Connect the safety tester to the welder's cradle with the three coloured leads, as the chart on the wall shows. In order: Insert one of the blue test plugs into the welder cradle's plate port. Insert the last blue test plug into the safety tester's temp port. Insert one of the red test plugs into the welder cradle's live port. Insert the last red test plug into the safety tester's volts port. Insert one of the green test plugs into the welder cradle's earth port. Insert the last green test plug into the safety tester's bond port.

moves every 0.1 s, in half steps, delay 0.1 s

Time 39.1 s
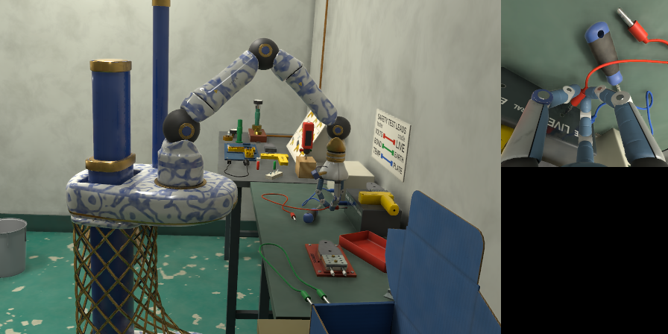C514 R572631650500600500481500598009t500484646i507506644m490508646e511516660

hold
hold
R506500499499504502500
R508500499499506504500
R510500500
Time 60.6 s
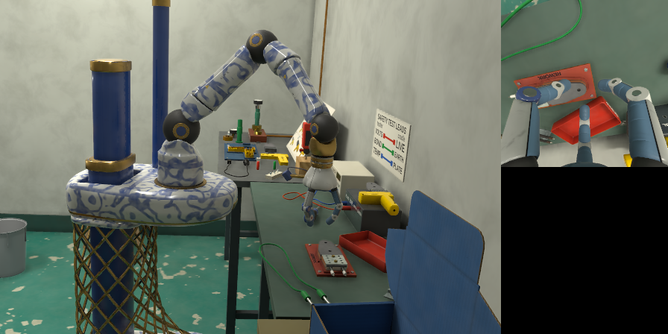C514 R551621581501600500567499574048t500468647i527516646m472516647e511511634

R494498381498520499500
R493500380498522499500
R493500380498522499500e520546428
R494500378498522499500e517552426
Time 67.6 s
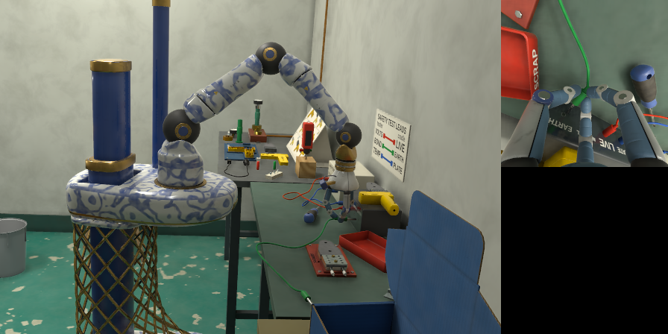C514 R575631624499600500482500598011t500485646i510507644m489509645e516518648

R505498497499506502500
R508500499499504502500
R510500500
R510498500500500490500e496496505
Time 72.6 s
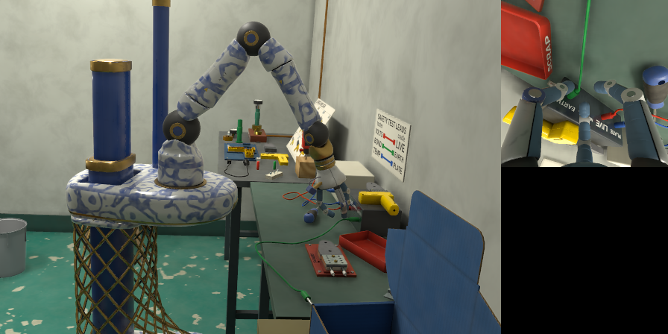C514 R573626623537593503477506597040t500472647i524514647m476514647e502504633

R456470456504514511500
R466480438506522515500
R471490416508530519500e507504501
R472496399508536522500
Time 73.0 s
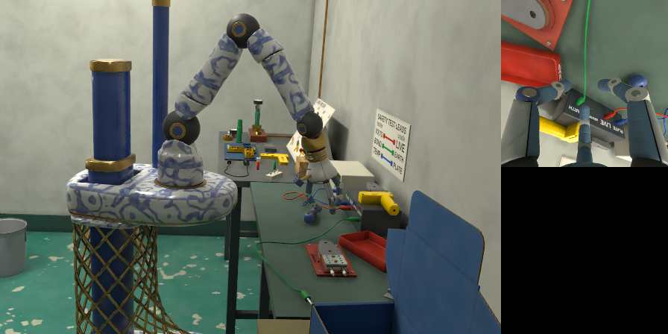C514 R562620609528596502494500600048t500468646i527516647m472516647e495500632

R474500390507540524500
R473502387505542525500
R472500386504542524500
R472500386502542520500
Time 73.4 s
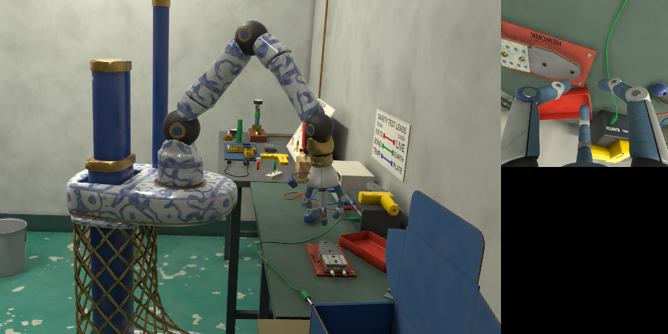C514 R556620584510599501526497597048t500468646i527516647m472516647e503506627

R472500386500542516500e536538465
R472500386500542513500e533540460
R471502388499542507500e523538449
R469502387499542502500e514538445
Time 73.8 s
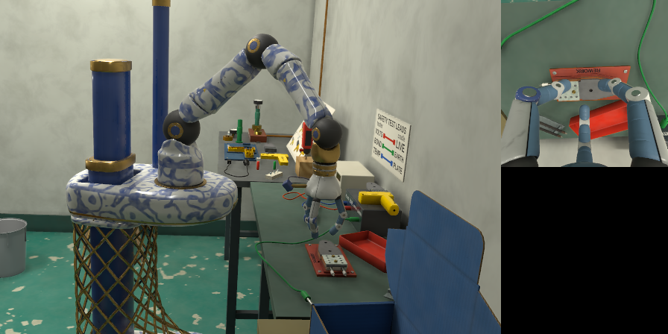C514 R549620559501600500556500583048t500468646i527516647m472516647e510515617

R469500387500542500500e510540441
R469502387500542500500
R471510391497540500500
R472520402497536500500
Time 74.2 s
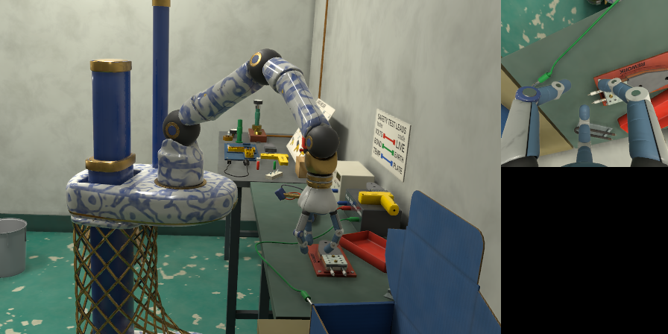C514 R542621534500600500579500561048t500468646i527516647m472516647e511525602

R478532420498530499500
R484540440498524499500
R491538464498514499500
R496532483498506499500
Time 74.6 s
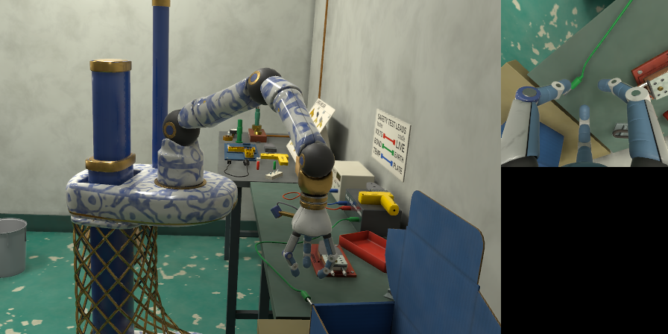C514 R538628520500600500589500546048t500468646i527516647m472516647e511534592

R498522493
R500514497
hold
hold
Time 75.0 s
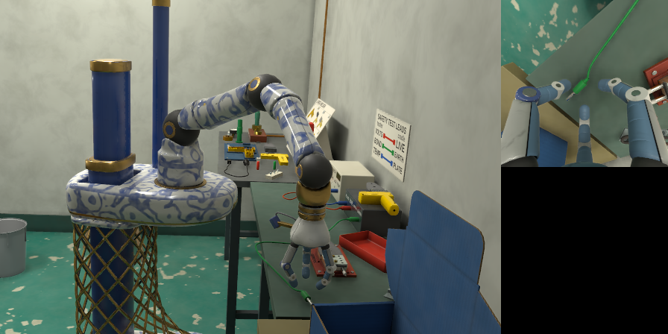C514 R537632519500600499589500545048t500468646i527516647m472516647e511537589

hold
hold
R500504500t500502501i497498500m503498500
R500510503500502500500t500504501i495497500m505497500
R500520503502502501500t500505500i495497500
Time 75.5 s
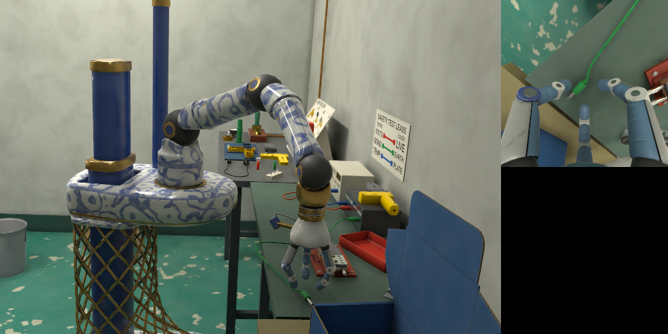C514 R537633519500600499590500544043t500470647i525515647m475515647e511538589

R502526501t500506500i495497500m505497500
R500524500t500506500i495497500m505497500e507516498
R499520502t500506500i495497500m505497500e509514502
R500514500t500506500i495497500m505497500
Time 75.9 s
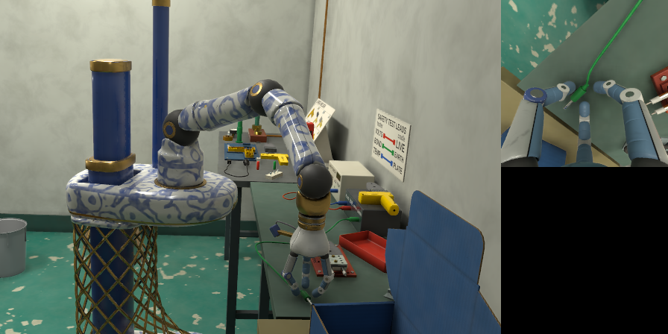C514 R538639520500600500590500544029t500477647i519511647m480511647e513541589

R500508500t500506500i495497500m505497500
Rt500506500i495497500m505497500
Rt500506500i495497500m505497500
R500504500i494497499m505497499
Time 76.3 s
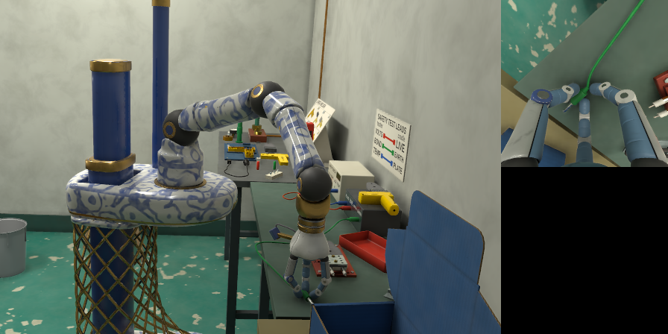C514 R538639519500600499590500544018t500483647i515509647m485509647e513542589

Rt500503498i496498498m503498498
Rt500506497i493495496m507496496
R500504500t500509495i489493493m510494494
Rt500510495i488493493m512493493
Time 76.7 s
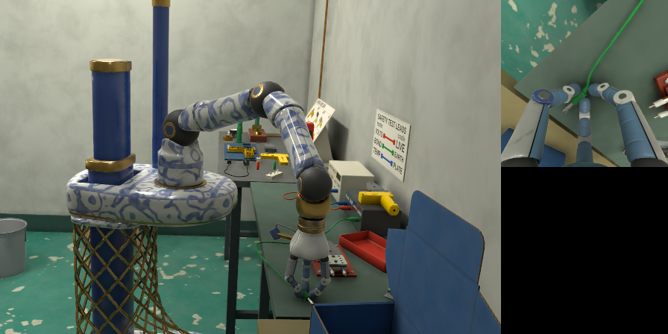C514 R538640519500600499590501544014t500484647i512507646m488508646e513542589

Rm510493494
Ri491494495
hold
R500500500t500511495i490493494m511492493
R500488500t500512494i489492493m513491492
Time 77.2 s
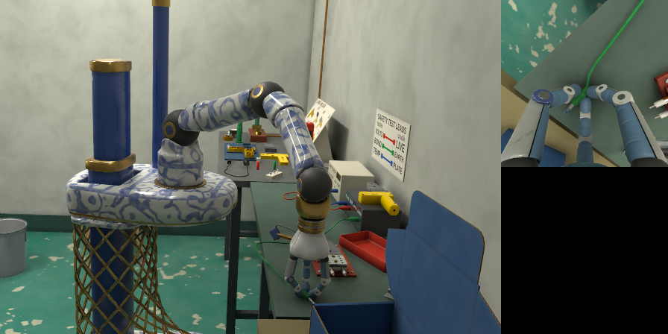C514 R538640519500600499590501544011t500485646i509507645m489508646e513542589

R502472501t500513494
R500450503i489492493
R500426503501498498500
R501404508501492498500
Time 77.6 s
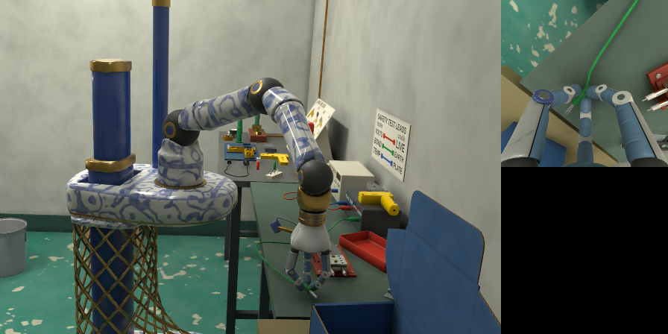C514 R538631520500600500590500544010t500485646i509507645m490509645e511536591

R503388513500490500500
R505382522502486501500e486448533
R505382532502484501500
R506388549502482501500
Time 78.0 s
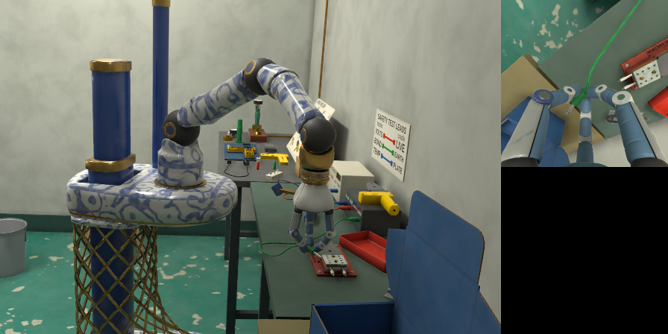C514 R538607524500600500585500552010t500485646i509506645m490509645e507523598

R508396566502482501500
R511414587502482501500
R514432602502482501500
R515450614502482501500e471446582
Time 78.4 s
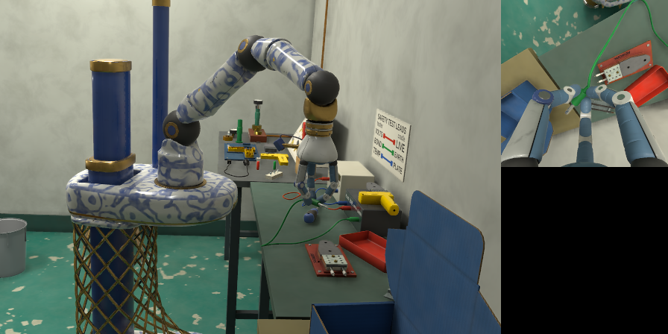C514 R540586540500600500578500563010t500485646i509506645m490509645e501508613

R516464619500482503500
R515476624500482503500
R514484625502482501500
R515492626502482501500
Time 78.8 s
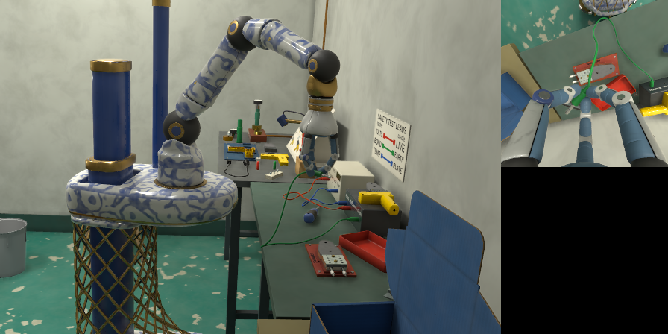C514 R543579563500600499570501572010t500485646i509506645m490509645e494500626

R517496628503482503500
R516498625503482503500
R515500624502482501500
R514500625502482501500
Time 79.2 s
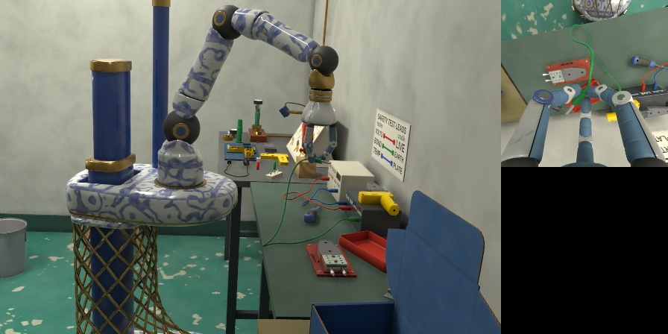C514 R547577594499600500558501582010t500485646i509506645m490509645e481493638

R514500625502482501500e476492529
R515500624502482501500
R515500624502482501500
R513498622502482501500
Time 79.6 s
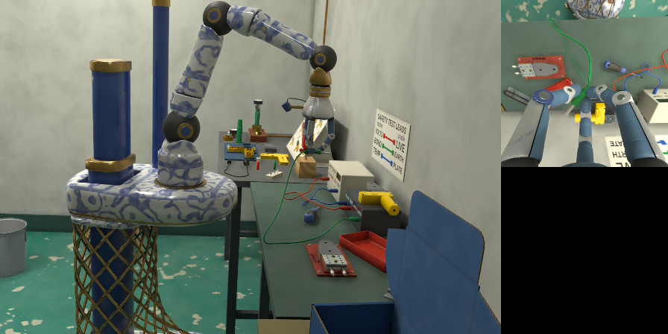C514 R550577618499600499547501588010t500485646i509506645m490509645e477491642

R513500622503482500500
R514500625503482500500
R512500624502482501500
R513502622502482501500
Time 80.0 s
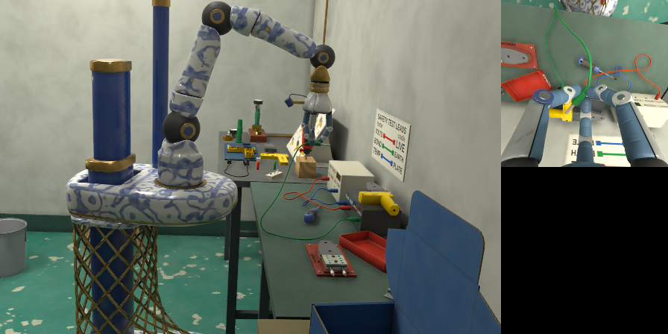C514 R554577650499600500533501594010t500485646i509506645m490509645e477492649

R513504622503482500500
R512508621503482500500e520518548
R512512621503482500500
R512522621503482500500
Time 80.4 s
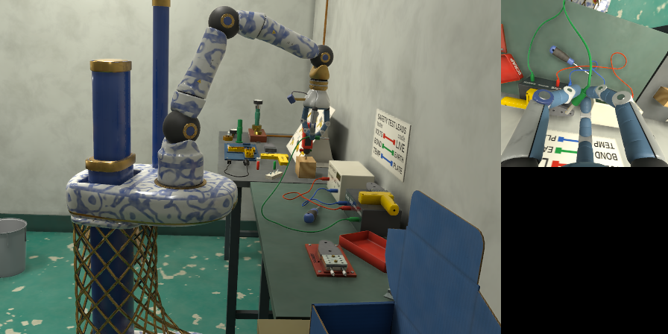C514 R556578674498600500521501598010t500485646i509506645m490509645e481495657

R513532617503484500500
R515546611501484498500
R517560605501482498500
R519578593503482500500
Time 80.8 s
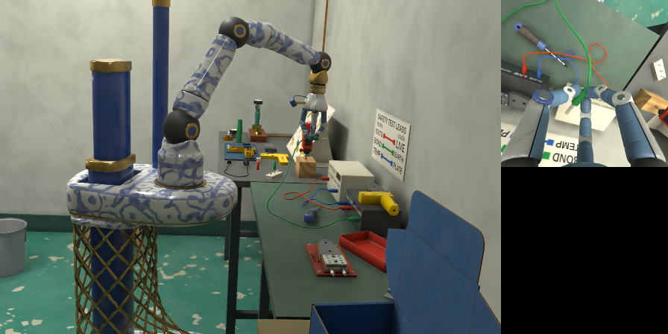C514 R560587703498600500506501600010t500485646i509506645m490509645e491505672

R520590579503482500500
R524600562503482500500e542564550
R526606547501484498500
R526602532501486498500
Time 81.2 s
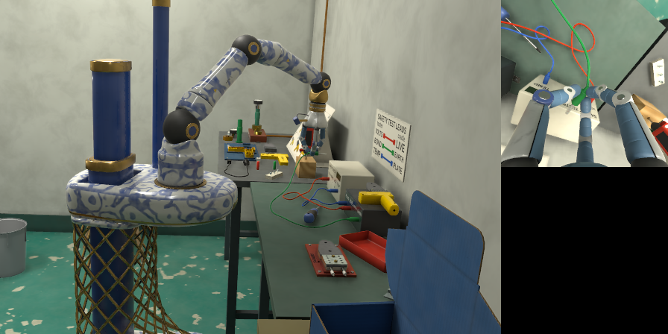C514 R564605719497600500493500600010t500485646i509506645m490509645e498516681

R523592516503488500500
R518576507504492498500
R516558503503494497500
R511538499
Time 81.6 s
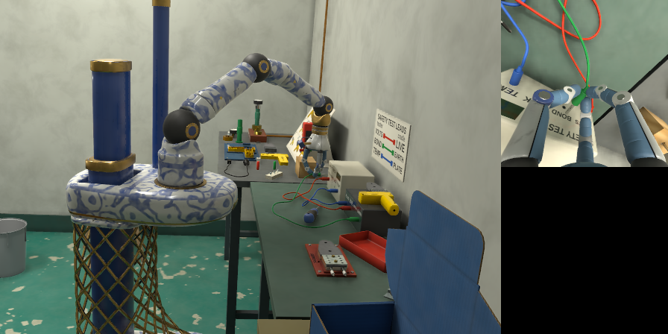C514 R568625725497600500484499599010t500485646i509506645m490509645e506529686

R507522498
hold
R501500498
hold
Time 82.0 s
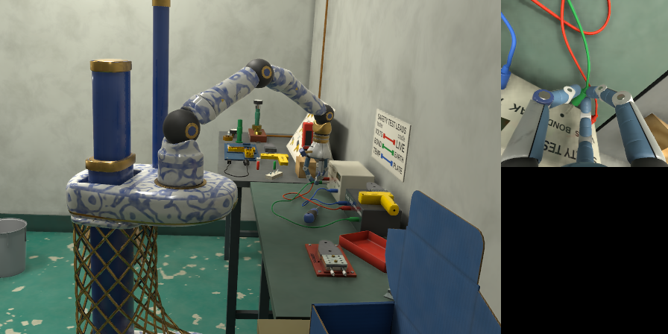C514 R570631725498600500483499599010t500485646i509506645m490509645e508532687

hold
hold
R504498498499502502500
R508498496
R510500498
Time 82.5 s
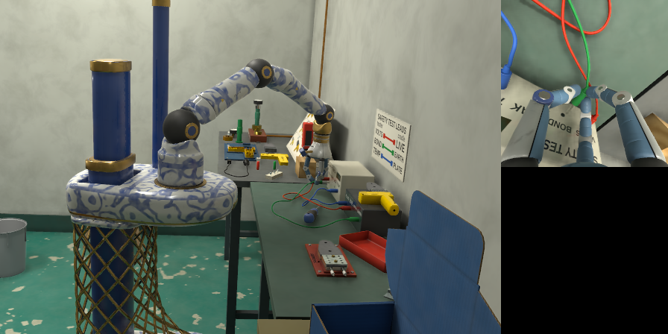C514 R570631724497600500483499599010t500485646i509506645m490509645e509533687

R510500498
R510500500499502492500
R510500500501502477500
R507498501503500471500
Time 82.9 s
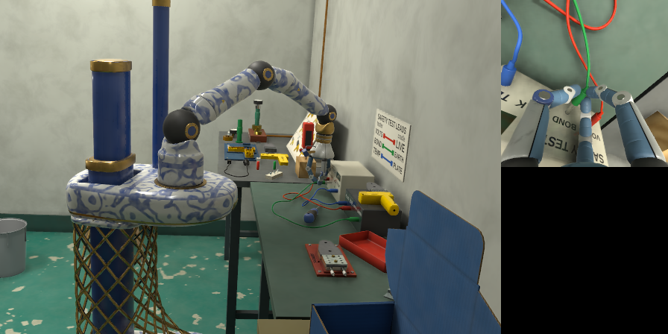C514 R573631724502600500485500599010t500485646i509506645m490509645e507532688

R506498499503500471500
R507498501502500476500
R510498500500500482500
R511498499500500487500
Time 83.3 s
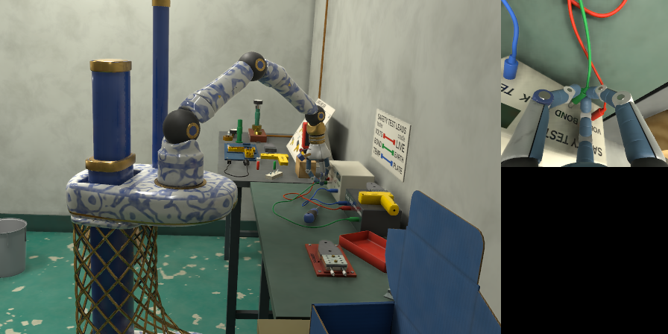C514 R574631724520598502484501599009t500485647i508506645m491508645e502527689

R507500501501500493500
hold
hold
R500500500500498497500
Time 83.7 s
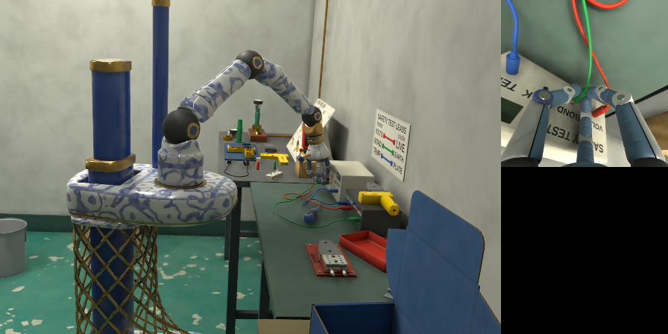C514 R576631725525597502484502599009t500485647i508506644m492508645e500526690

R494500501498496493500t500510495i492494495m507493495
R489500501498494490500t500503498i500498499m500497499
R486502501497492487500t500497500i508502502m493501502
R484504500497492487500t500496500i510503503m492503502
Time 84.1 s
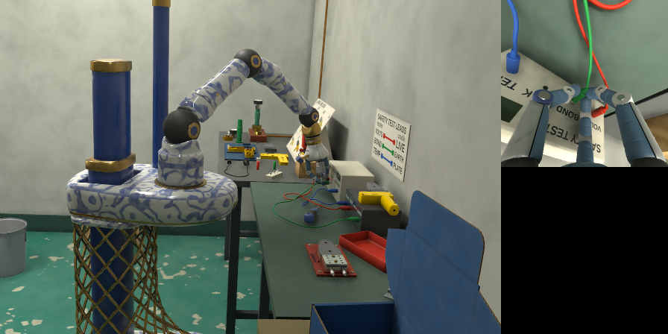C514 R575631725531595502481504598010t500483647i508507644m490507645e497524691

R484506500499494489500t500501500i503499503m497501502
R492506501498496493500t500501500m499500501
R497502500498498496500t500501500i496498500
R500502497i494497500
